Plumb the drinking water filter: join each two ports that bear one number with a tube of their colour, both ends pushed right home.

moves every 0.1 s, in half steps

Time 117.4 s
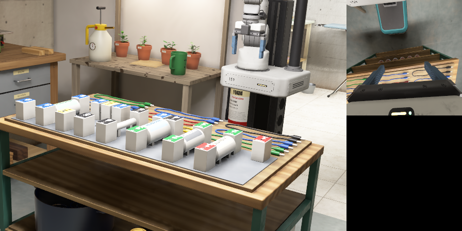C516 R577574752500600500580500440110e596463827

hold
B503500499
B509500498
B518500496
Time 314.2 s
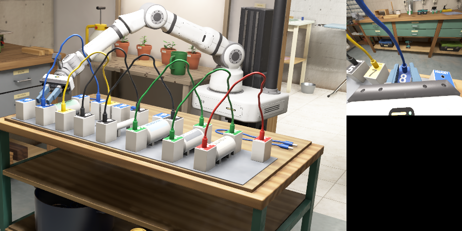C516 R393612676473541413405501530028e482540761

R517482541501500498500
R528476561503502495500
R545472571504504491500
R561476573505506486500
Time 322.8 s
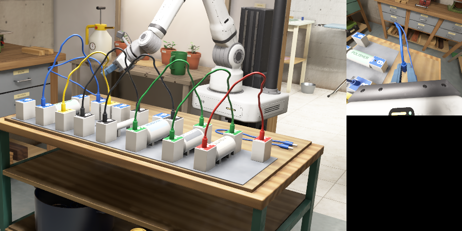C516 R435598738422559522515483597013e528493767

R449496447492470525500
R450500445489468521500
R450504443488466518500
R452506442487466514500
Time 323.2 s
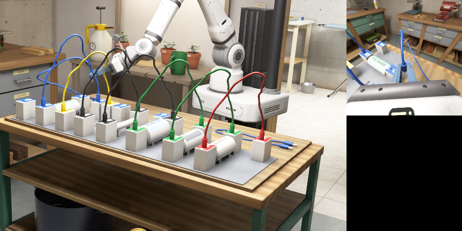C516 R425598727412547499494491599013e522497764

R454514442486466510500
R464522449487470507500
R474532465490476503500
R486530479494484502500
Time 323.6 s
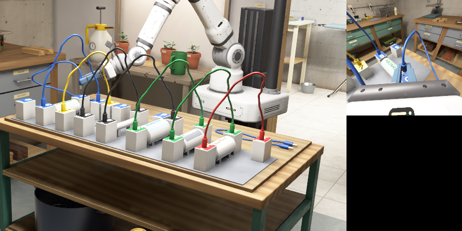C516 R417603716412542476473499596013e514503762

R494520491
R498508499
hold
hold
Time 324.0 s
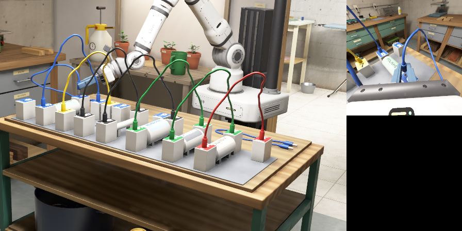C516 R416606715413541473470500596013e511505761

hold
hold
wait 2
R500506500
R499512498499500498500
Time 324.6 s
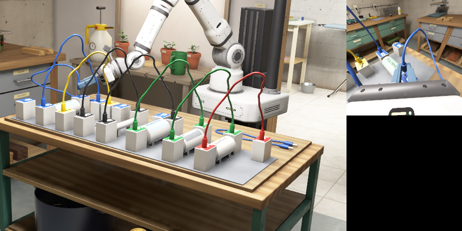C516 R417606715413541473470500596013e511505761

R499518498
R500520500
R501522502
R500522500
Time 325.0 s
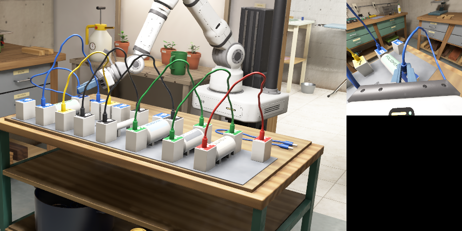C516 R416610715413542473471500596013e509507760

R500524500499498498500
R500532500500498494500
R502534499502500491500
R502540499503500489500
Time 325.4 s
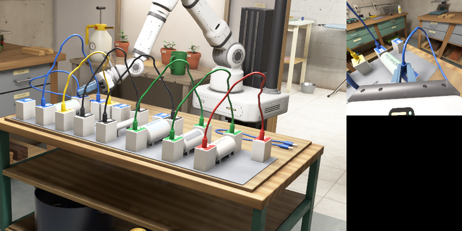C516 R416612715413541472470502595013e507509759

R502540499505500488500
R502530499504500491500
R500514500503500495500
R500498500500500500500
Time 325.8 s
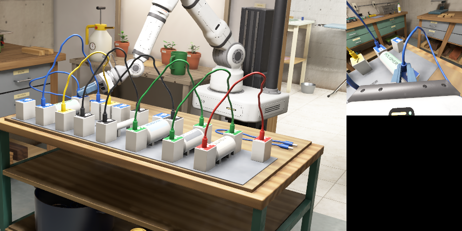C516 R416613715413542473470501596013e507509759

R500494500
hold
hold
R500494500500500500515
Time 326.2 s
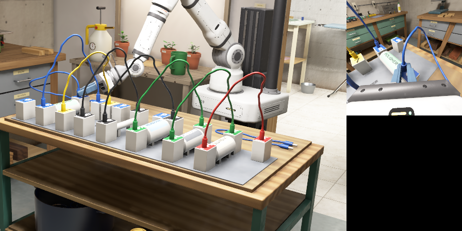C516 R416613715414542473470501596013e508509759

hold
hold
hold
hold
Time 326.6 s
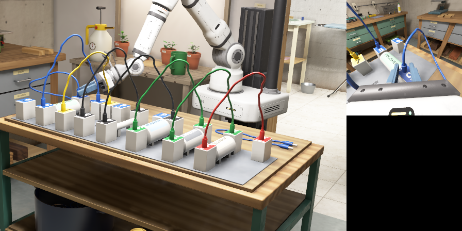C516 R416612715414542473470501596028e508509759

hold
R504498501
R509496502
R520490505498500501500
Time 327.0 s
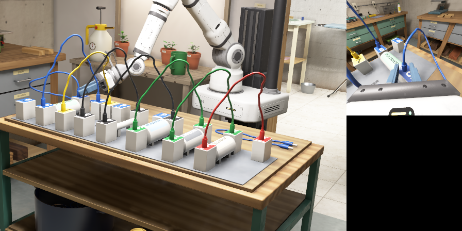C516 R418612715414542473470501596028e508508759

R536484511496502499500
R539480515491508498500
R531484515484514496500
R520490511478520493500
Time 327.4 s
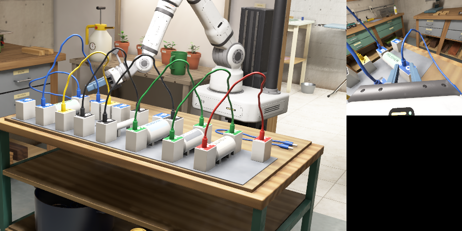C516 R425609718413542475478510597028e513504761

R511494510473524493500
R509494510472524495500
R505496513472526495500
R504496514474526494500
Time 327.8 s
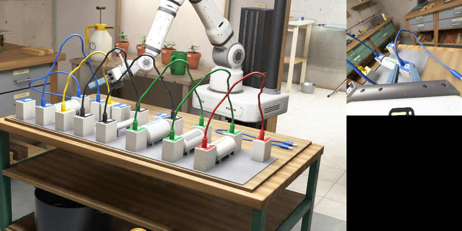C516 R426607720411542483497531595028e516503760

R504496514474526494500
R504496514472524495500
R502496514472526497500
R502496514472526497500
